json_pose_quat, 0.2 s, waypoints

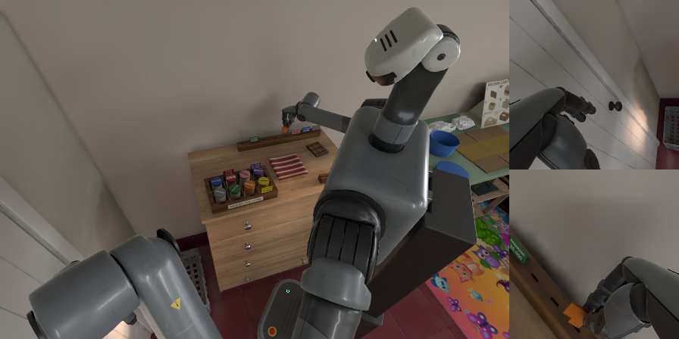R 438 -591 130, 5 -3 -100, 87 -50 6, 0, tips 16 38 124, 24 53 126, 6 54 124, -13 40 61. L 397 457 457, 0 0 -100, -100 0 0, 96, tips 17 13 122, 29 -106 123, 6 -107 125, -18 -107 121. Base. Camera 116 473 920, 30 -63 -72, -89 -45 2
{"right": {"position": [0.438, -0.591, 0.130], "rotation": [0.025, 0.865, 0.501, 0.015], "gripper": 0.000, "thumb": [0.016, 0.038, 0.124], "index": [0.024, 0.053, 0.126], "middle": [0.006, 0.054, 0.124], "ring": [-0.013, 0.040, 0.061]}, "left": {"position": [0.397, 0.457, 0.457], "rotation": [0.000, 0.707, -0.707, 0.000], "gripper": 0.096, "thumb": [0.017, 0.013, 0.122], "index": [0.029, -0.106, 0.123], "middle": [0.006, -0.107, 0.125], "ring": [-0.018, -0.107, 0.121]}, "base": [0.000, 0.000, 0.000]}

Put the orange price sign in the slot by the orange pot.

{"right": {"position": [0.438, -0.566, 0.135], "rotation": [0.022, 0.821, 0.570, 0.021], "thumb": [0.019, 0.054, 0.118], "index": [0.023, 0.043, 0.122], "middle": [0.006, 0.049, 0.121], "ring": [-0.013, 0.041, 0.058]}}
